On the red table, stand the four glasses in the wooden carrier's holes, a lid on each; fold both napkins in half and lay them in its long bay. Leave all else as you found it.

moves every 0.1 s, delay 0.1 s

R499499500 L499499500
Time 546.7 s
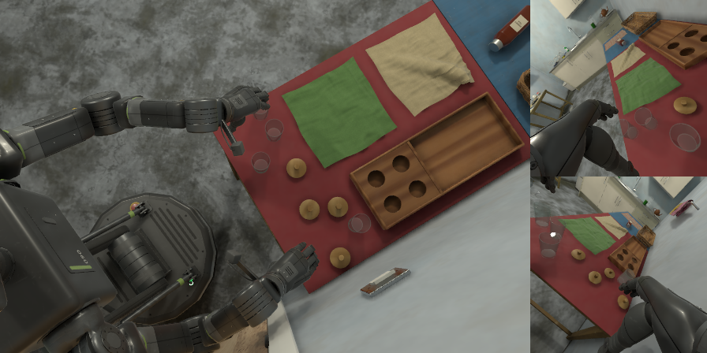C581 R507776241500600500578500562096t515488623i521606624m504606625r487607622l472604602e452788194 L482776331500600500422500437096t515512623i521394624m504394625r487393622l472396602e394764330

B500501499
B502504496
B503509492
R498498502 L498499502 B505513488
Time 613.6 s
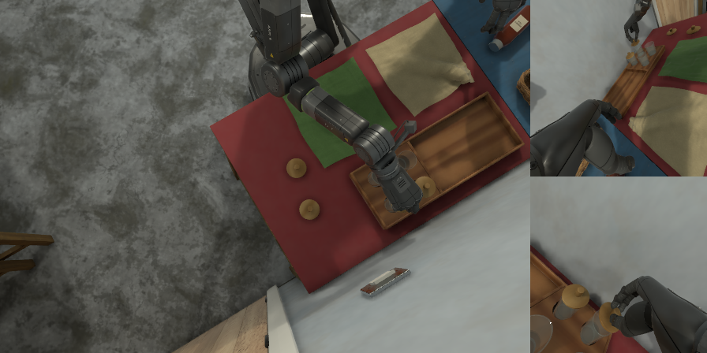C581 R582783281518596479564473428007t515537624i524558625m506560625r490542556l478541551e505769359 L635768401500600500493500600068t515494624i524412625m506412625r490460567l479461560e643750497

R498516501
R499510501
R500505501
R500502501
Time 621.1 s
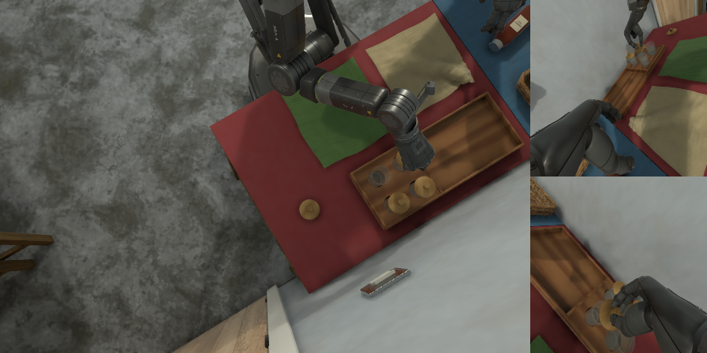C581 R588783309499600500573501431007t515537624i524558625m506559625r489543555l478542551e510769360 L635768401500600500493500600068t515494624i524412625m506412625r490460567l479461560e643749497

R503504500
Rt500510497
hold
hold
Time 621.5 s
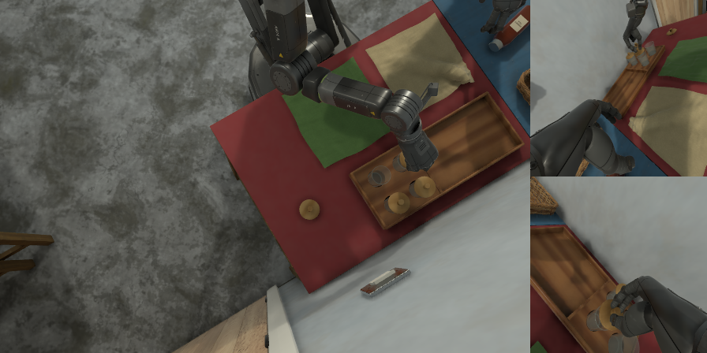C581 R589784309500600500573500432007t515537624i524558625m506559625r489543555l478542551e510769360 L635768401500600500493500600068t515494624i524412625m506412625r490460567l479461560e643749497

hold
hold
hold
R498499501
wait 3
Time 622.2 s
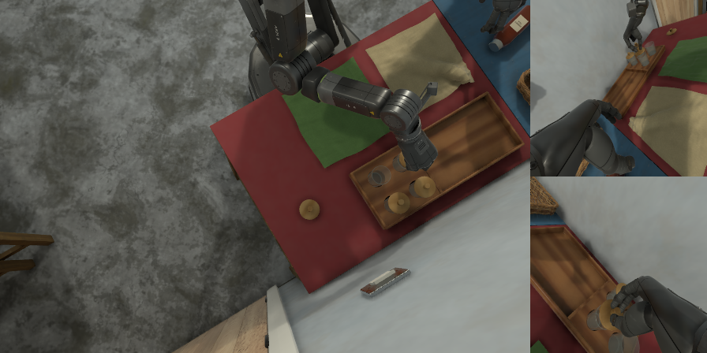C581 R589784309500600500573500432007t515537624i524558625m506559625r489543555l478542551e510769361 L635768401500600500493500600068t515494624i524412625m506412625r490460567l479461560e643749497

R499507500
R498514500
R498515501
R499510501
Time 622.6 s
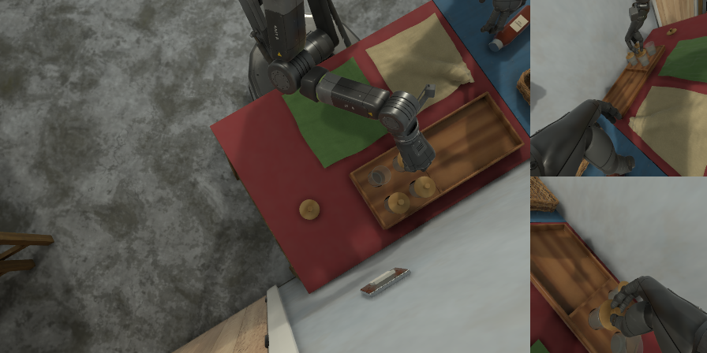C581 R589788309500600500573500432007t515537624i524558625m506559625r489543555l478542551e509770362 L635768401500600500493500600068t515494624i524412625m506412625r490460567l479461560e643749497

R499505500
hold
R499501500
hold
Rt500507498i499496499m500495498
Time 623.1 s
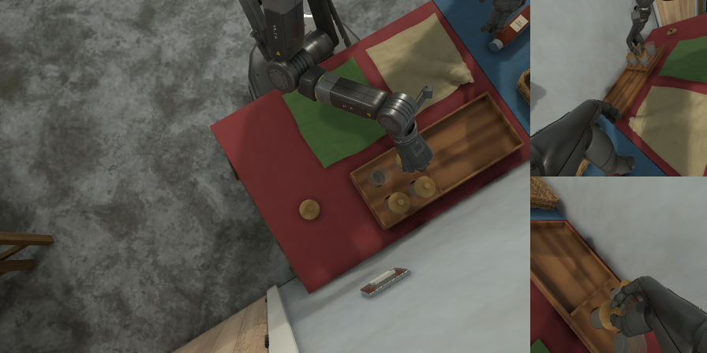C581 R589790309500600499573500432007t515536624i524558625m506559625r489543555l478542551e508771362 L635768401500600500493500600068t515494624i524412625m506412625r490460567l479461560e643749497

R499500500t500503499i500499499m500498499
R500499500t500499500i500501500m500501500
Rt500499500i500502500m500502500
R500498500t500498500i500502500m500502500
R499498500t500498500i500503500m500503500
Rt500494500i500505500m500505500r500499501l500499501
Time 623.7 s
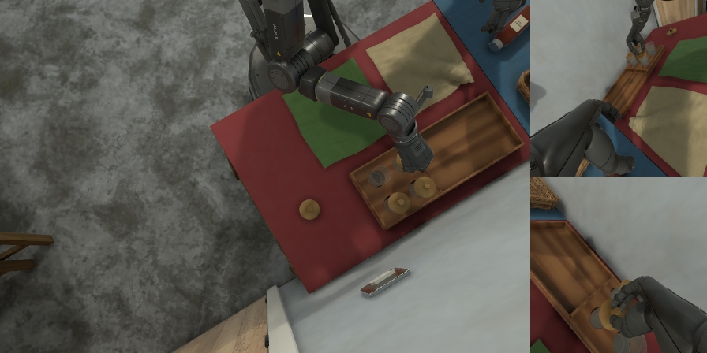C581 R589789310500600500573500432012t515534624i524560625m506561625r489543555l478542551e509770362 L635768401500600500493500600068t515494624i524412625m506412625r490460567l479461560e643749497

Rt500494500i500505500r500499502
Rr500500505l501498505
R499497500r500499504l501499504
R498483499r500498507l501498504
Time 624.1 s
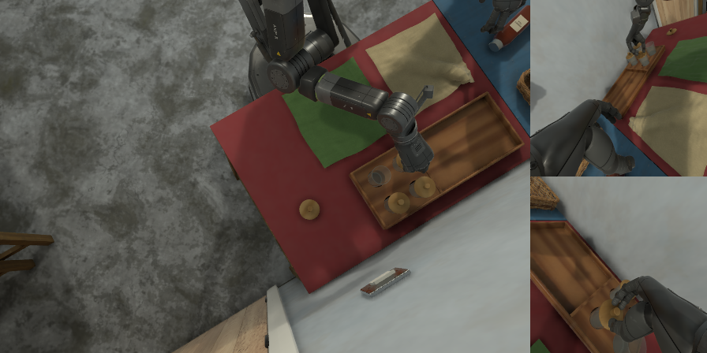C581 R589789310500600500573500432022t514528624i524565625m506566625r490542559l478540554e509770362 L635768401500600500493500600068t515494624i524412625m506412625r490460567l479461560e643749497

R493470497i499501500r500499505l501499503
R477476489500501500500r500500504
R460491481500502500500r500500502l501500502
R450504476501502500500
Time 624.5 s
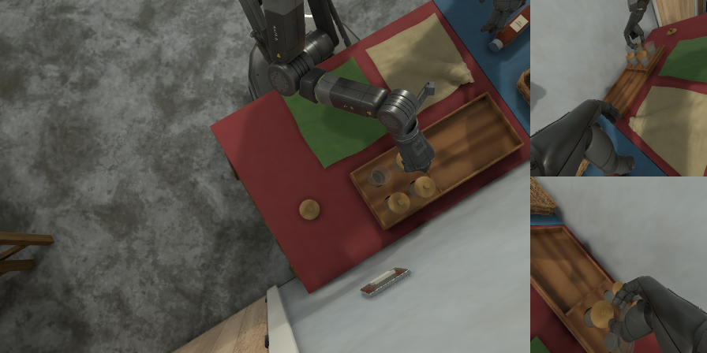C581 R583781306500600499572500431023t514528624i523566625m506566625r490541565l479538558e504769359 L635768401500600500493500600068t515494624i524412625m506412625r490460567l479461560e643749497

R449509475501502500500
R450512475500502500500m501500500l500501501
R451513476500502500500
R451515477500502500500
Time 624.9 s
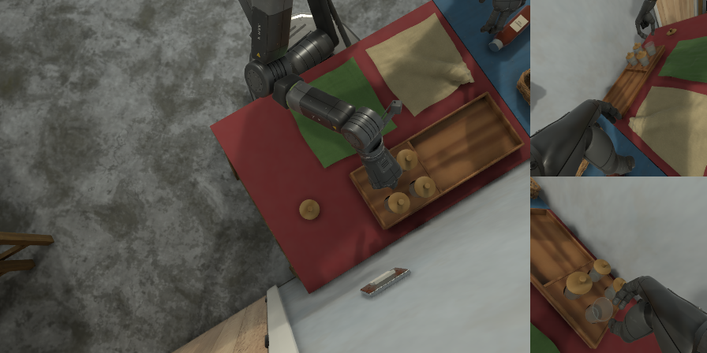C581 R562785296500600500570500429023t514528624i523566625m506566625r490540566l479539559e489768358 L635768401500600500493500600068t515494624i524412625m506412625r490460567l479461560e643749497

R452515477500502500500
R453516477500502500500
R452517476499502500500e477496505
R453517477499502500500
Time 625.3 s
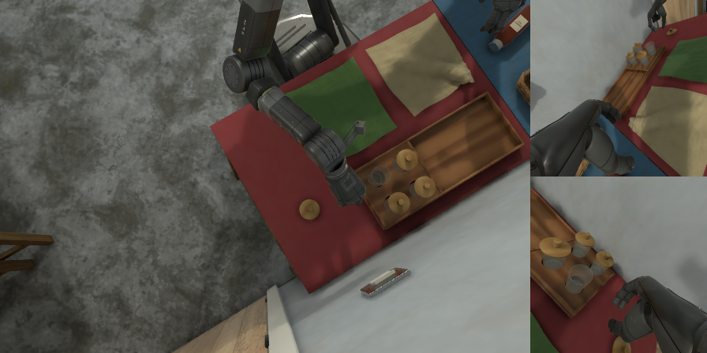C581 R542792285500600500568500427023t514528624i523566625m507566625r490540566l479539560e477766360 L635768401500600500493500600068t515494624i524412625m506412625r490460567l479461560e643749497

R456517479500502500500
R468517485
R482517491
R493512496
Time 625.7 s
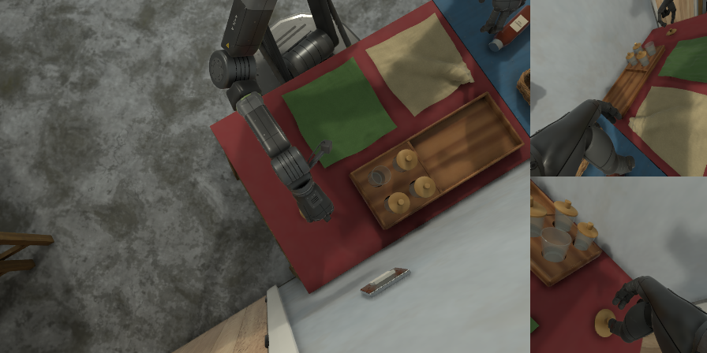C581 R526800277500600500567500426023t514528624i523566625m507566625r490540566l479539560e472765360 L635768401500600500493500600068t515494624i524412625m506412625r490460567l479461560e643749497

R498505499
hold
R500499501
hold
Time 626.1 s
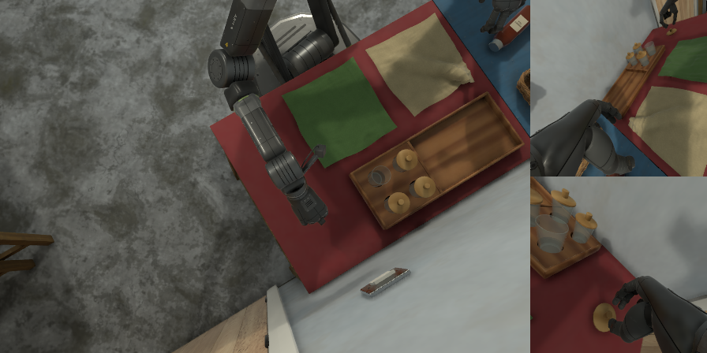C581 R525802277500600500567500425023t514528624i523566625m507566625r490540566l479539560e471765361 L635768401500600500493500600068t515494624i524412625m506412625r490460567l479461560e643749497

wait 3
R501499500
R502499500
hold
R501500501
hold
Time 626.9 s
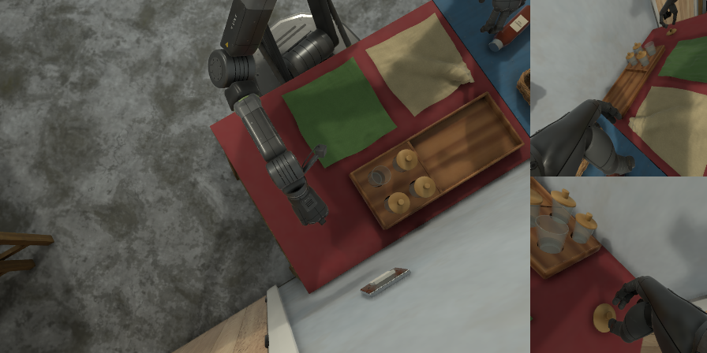C581 R525802276500600500567500425023t514528624i523566625m507566625r490540566l479539560e472765361 L635768401500600500493500600068t515494624i524412625m506412625r490460567l479461560e643749497

hold
R500505500
R500512500
R500516500
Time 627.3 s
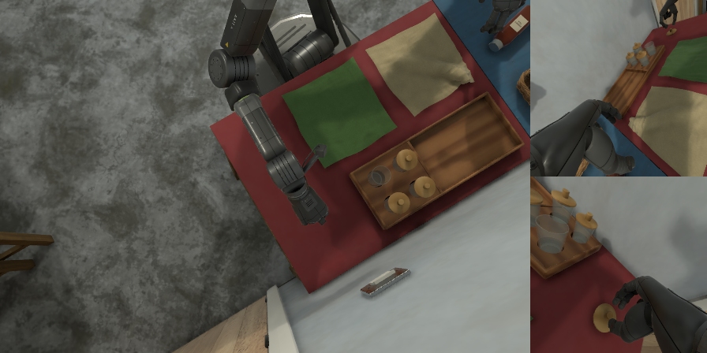C581 R525804277500600500567500425023t514528624i523566625m507566625r490540566l479539560e472765361 L635768401500600500493500600068t515494624i524412625m506412625r490460567l479461560e643749497

R500514500t501503500i500499500m500497500
R500510500t501505500i500497500m500495500
R500505500t500505500m500495500
Rt500505500i500496500m500495500
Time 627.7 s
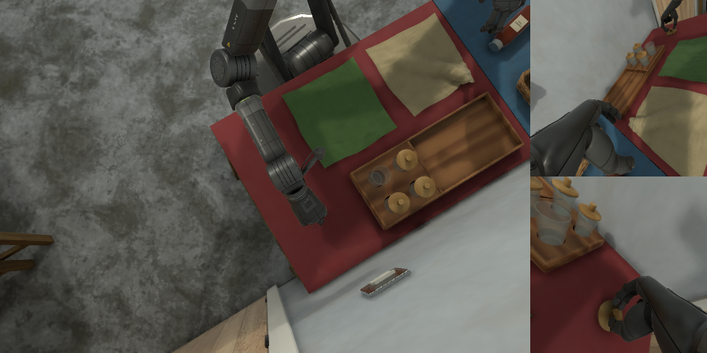C581 R525809276500600500567500426017t515531624i523564625m507562625r490540566l479539560e473766362 L635768401500600500493500600068t515494624i524412625m506412625r490460567l479461560e643749497

Rt500504500i500497500m500495500
Rt500504500i500496500m500495500
R500499501t500499500i500496501m499500500
Ri500496500
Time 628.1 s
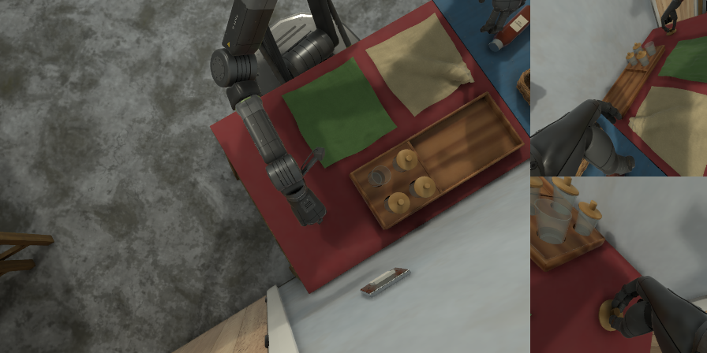C581 R525809276500600500567500426010t515534625i523560625m507559626r490540566l479539560e473766362 L635768401500600500493500600068t515494624i524412625m506412625r490460567l479461560e643749497

Ri500495500
R501497500t500502499i500497499m500499499
R503486501t501508498m500497499r500500499l500500499
R507473503m500497499r500500497l500500497
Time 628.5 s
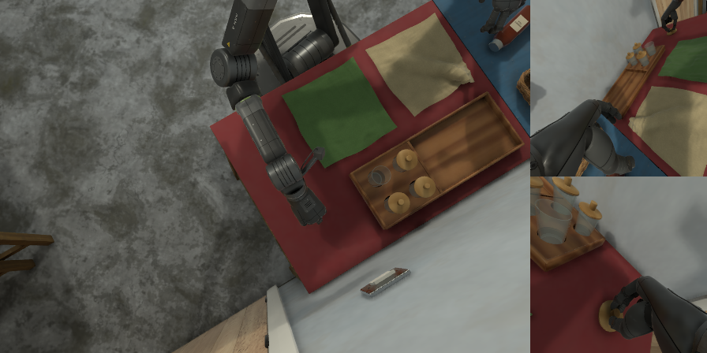C581 R525809277500600500567500425010t515533625i524557626m506559625r490540566l479539560e473766362 L635768401500600500493500600068t515494624i524412625m506412625r490460567l479461560e643749497

R519468509500499500500m500497499
R532470515500498500500t501507498i499496498m500496498r500500497l501501497
R539472518500498500500t501508498r500500497
R540473519500498500500t501509497i499495498m500495498l501501498
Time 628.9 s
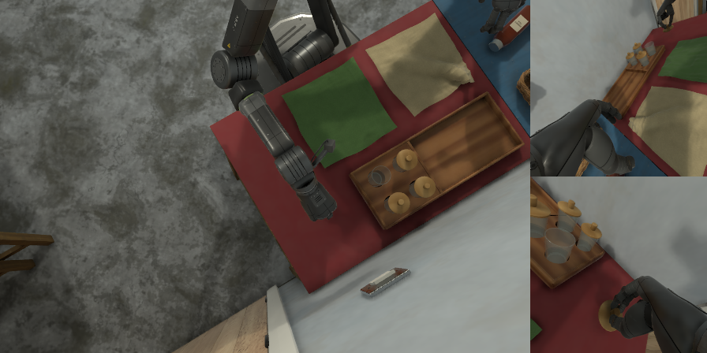C581 R534796281500600500568500427008t515535624i524557625m506558625r490540562l479540556e476766360 L635768401500600500493500600068t515494624i524412625m506412625r490460567l479461560e643749497

R540474519500498500500i499496499r500500497l500500498e523504494
R541475519500498500500t500508498m500496499l500500498
R541477519500498500500t500509498i499495499m500495498r500501497l500500498
R542480519500497500500t500508498i499496499m500496498l500501498
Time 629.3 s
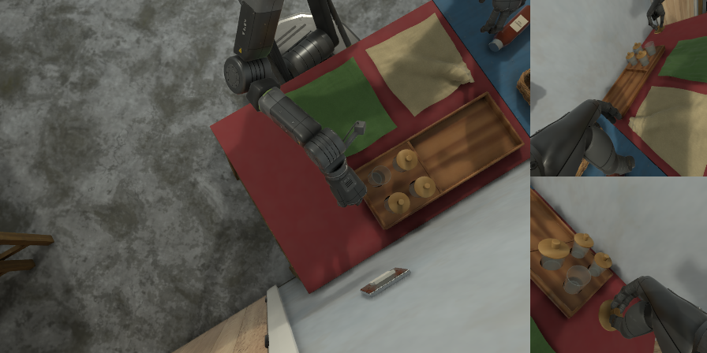C581 R551786289500600499570500428008t515535624i524557625m506558625r490540559l478540553e485767357 L635768401500600500493500600068t515494624i524412625m506412625r490460567l479461560e643750497

R543486520501497500500
R540491519501498500500
R529499514500498500500r500501499
R516507508
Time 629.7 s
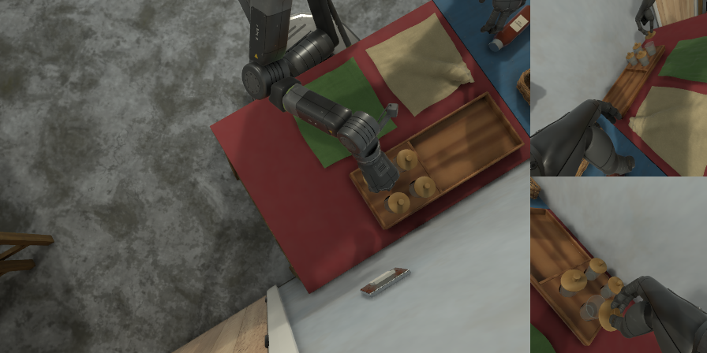C581 R568781297500600500572500431008t515535624i523557625m506558625r490541557l478541552e496767356 L635768401500600500493500600068t515494624i524412625m506412625r490460567l479461560e643749497

R507508503
R502504502500500499500
hold
hold
